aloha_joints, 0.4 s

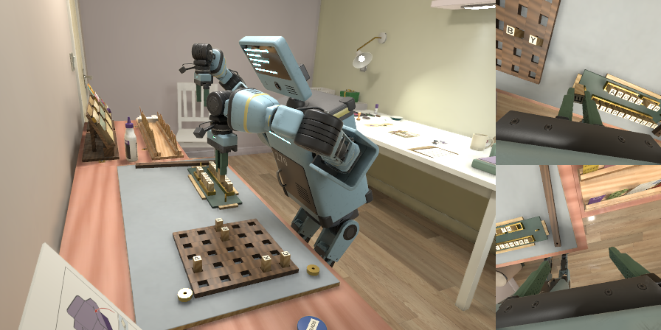R joints 168 62 -105 105 -55 116 -132, 365 -350 1257, 0 0 -100, 0 -100 0, 110. L joints 145 39 -100 105 -64 93 73, 449 173 1135, 0 0 -100, 15 -99 0, 16. Torso joints 437. Base. Camera 761 1087 1509, -38 -86 -35, -92 39 4
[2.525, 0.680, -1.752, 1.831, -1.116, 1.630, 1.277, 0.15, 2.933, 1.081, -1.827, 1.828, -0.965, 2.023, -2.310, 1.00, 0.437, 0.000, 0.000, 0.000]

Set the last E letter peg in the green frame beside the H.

[2.458, 0.425, -1.654, 1.706, -1.119, 1.624, 0.822, 0.00, 2.935, 1.080, -1.825, 1.827, -0.963, 2.023, -2.309, 1.00, 0.436, 0.000, 0.000, 0.000]
